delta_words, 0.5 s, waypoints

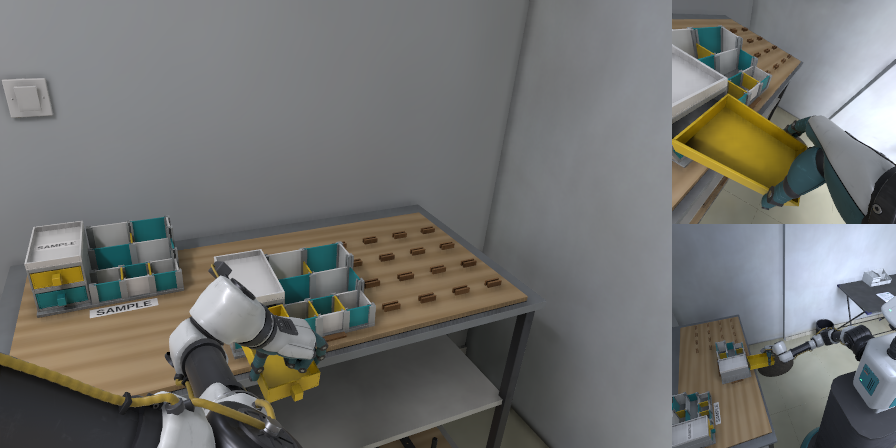R -66 599 664, -9 98 20, 89 -1 45, 92, tips 14 -8 124, 23 100 126, 6 99 126, -10 43 56, -22 42 50. Base. Camera 692, 2 44 90, 100 -3 0

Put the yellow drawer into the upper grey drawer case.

R right 2 down 5 away 7 tipaway 0 close 15t501517503i499491502m500488500r500500500l501500500 B500500500
